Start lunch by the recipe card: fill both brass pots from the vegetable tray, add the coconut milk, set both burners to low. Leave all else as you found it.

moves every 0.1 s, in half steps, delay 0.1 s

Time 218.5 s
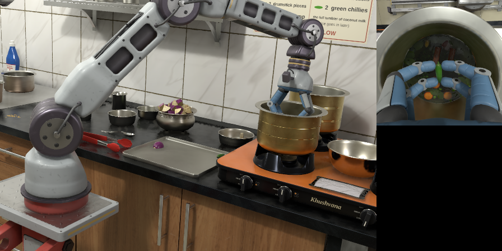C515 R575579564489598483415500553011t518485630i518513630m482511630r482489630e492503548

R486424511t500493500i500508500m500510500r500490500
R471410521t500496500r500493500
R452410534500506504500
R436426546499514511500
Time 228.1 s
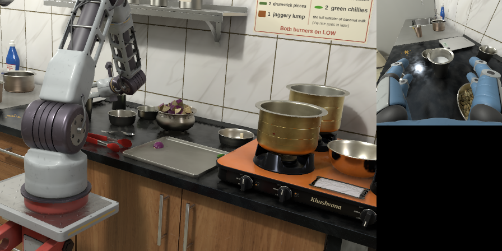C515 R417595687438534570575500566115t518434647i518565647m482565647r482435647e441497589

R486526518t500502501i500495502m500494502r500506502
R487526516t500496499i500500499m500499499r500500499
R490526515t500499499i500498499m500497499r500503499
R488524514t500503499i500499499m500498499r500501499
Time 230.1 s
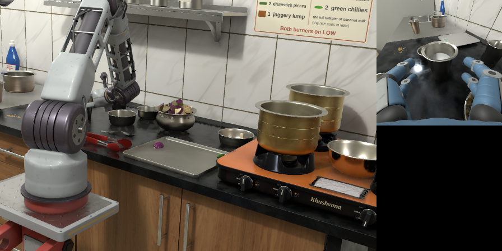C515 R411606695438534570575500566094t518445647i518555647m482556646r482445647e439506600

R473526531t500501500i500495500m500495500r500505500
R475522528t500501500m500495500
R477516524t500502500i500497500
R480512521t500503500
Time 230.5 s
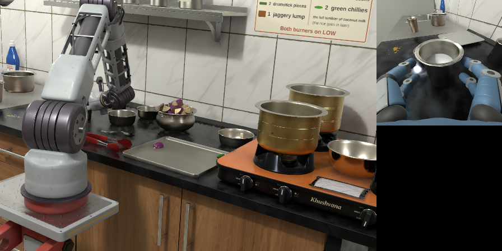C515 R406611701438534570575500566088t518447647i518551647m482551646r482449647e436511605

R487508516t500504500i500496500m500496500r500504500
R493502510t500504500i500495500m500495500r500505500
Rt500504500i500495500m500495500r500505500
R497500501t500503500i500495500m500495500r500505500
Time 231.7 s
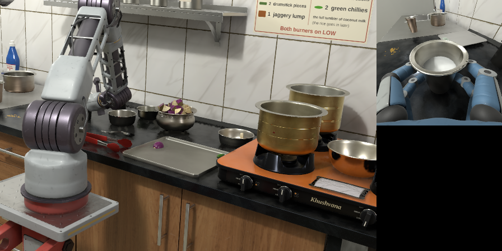C515 R404612704438534570575500566066t518460647i518542647m482538647r482462647e435512607

R500492500t500507499i500488499m500488498r500512498
R500484500t500515498i500477497m500477496r500523495
R500470500t500520496i500471493m500470492r500529492
R500458500i500472494
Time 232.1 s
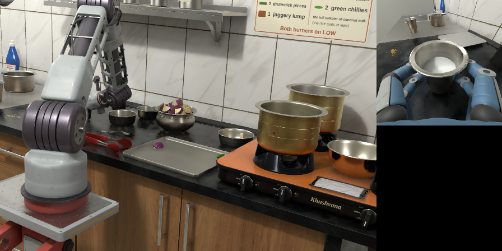C515 R404609704438534570575500566062t518461646i518539647m482536646r482463646e435510605

R501454498i500473494m500472493
R501460498i500474494
R500474500
hold
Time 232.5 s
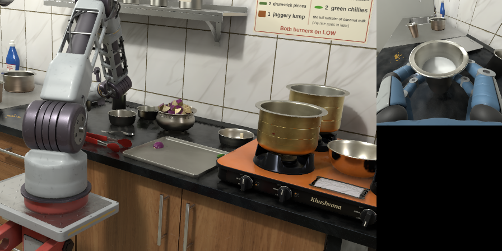C515 R404601704438534570575500566062t518461646i518539646m482536646r482463646e434506601

hold
hold
hold
hold
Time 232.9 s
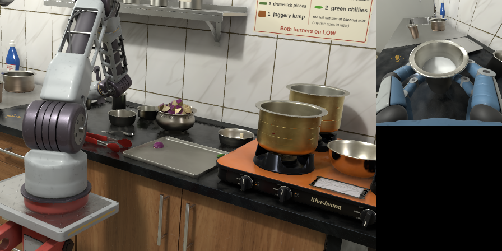C515 R404601704438534570575500566062t518461646i518539646m482536646r482463646e434506601

hold
hold
hold
hold
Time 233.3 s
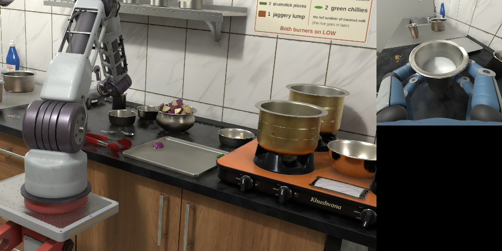C515 R404601704438534570575500566062t518461646i518539646m482536646r482463646e434506601

hold
hold
hold
R504486496
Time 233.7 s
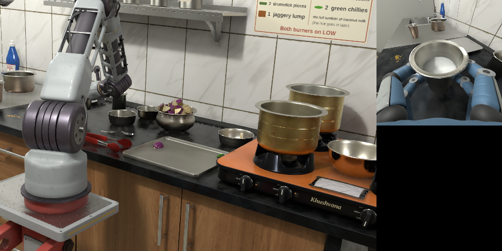C515 R404601704438534570575500566062t518461646i518539646m482536646r482463646e434506601

R511470492
R522454482
R536448473
R554442460
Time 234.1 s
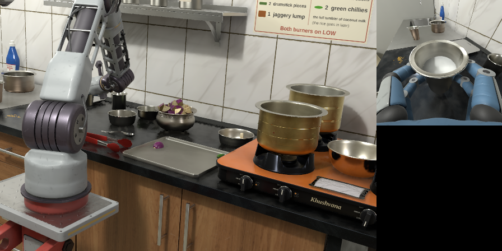C515 R408593700438534570575500566062t518461646i518539646m482536646r482463646e436500594

R566442449
R576444442
R581452438
R584458435
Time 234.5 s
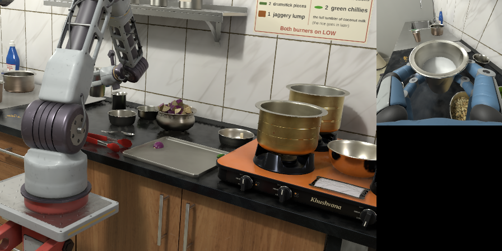C515 R423581688438534571575500566062t518461646i518539646m482536646r482463646e442492581

R584460435500502500500
R586464436500508500500
R585466433500516500500
R586468432500524500500
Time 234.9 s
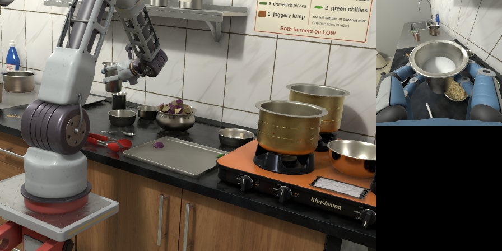C515 R441574674442534574579500561062t518461646i518539646m482536646r482463646e445486568

R584470431500532500500
R584472432498534499500
R584472431498534499500
R586474432500536500500
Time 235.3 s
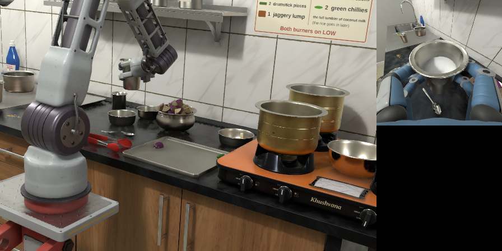C515 R460568660461535585591500542062t518461646i518539646m482536646r482463646e442480552

R586476432500536500500
R586478432500536500500
R586476432500536500500
R585476433500536500500
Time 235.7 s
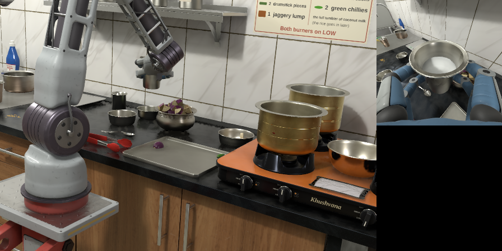C515 R478563645484534593599500517061t518461646i518539646m482536646r482463646e437477540

R587476434500536500500
R588478433500536500500
R586478432498536499500
R588480433498536499500
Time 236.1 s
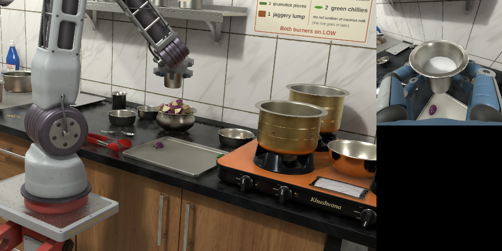C515 R497558631508534594600500492061t518461646i518539646m482536646r482463646e430476532

R588480433500538500500
R588480433500538500500
R587478434500536500500
R589480435501536498500
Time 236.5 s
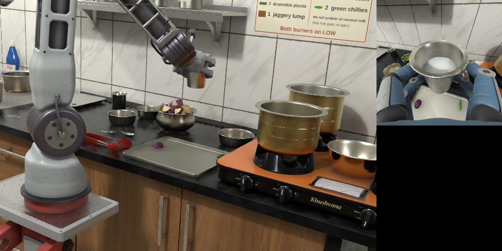C515 R516554616531535588594501467061t518461646i518539646m482536646r482463646e427476529

R588482433501536498500
R588482433500538500500
R587482434501536503500
R584484437506534510500
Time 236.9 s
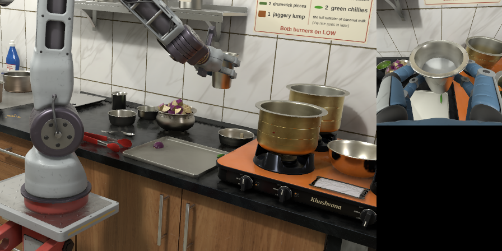C515 R534550602552534578583501444061t518461646i518539646m482536646r482463646e426476529

R583488439511534514500
R579488441512532517500
R575490444512530517500
R567492451512526517500
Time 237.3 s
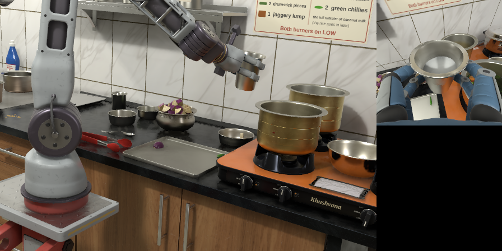C515 R551548589565535568567515428061t518461646i518539646m482536646r482463646e431476529

R557496459509522513500
R543498468506512510500
R531498475505506507500
R516500486
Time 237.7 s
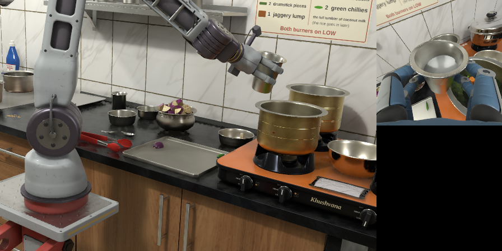C515 R561548581568537563558525423061t518461646i518539646m482536646r482463646e437477530

hold
R500498500
hold
hold
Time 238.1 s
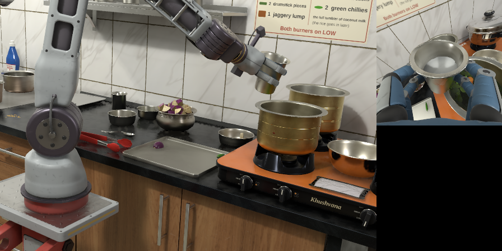C515 R561548581568537563558525422061t518461646i518539646m482536646r482463646e437477530

hold
R500500500505500507500
R497502501513500513500
R497502501520500522500
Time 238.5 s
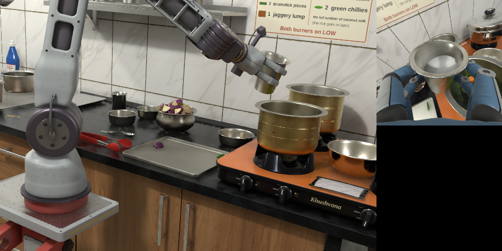C515 R561548581567538564556531423061t518461646i518539646m482536646r482463646e438477530

R499504502525498526500
R500504500526498529500t500521495i500471493m500470492r500530492
R501506498526500529500
R501506498526500529500
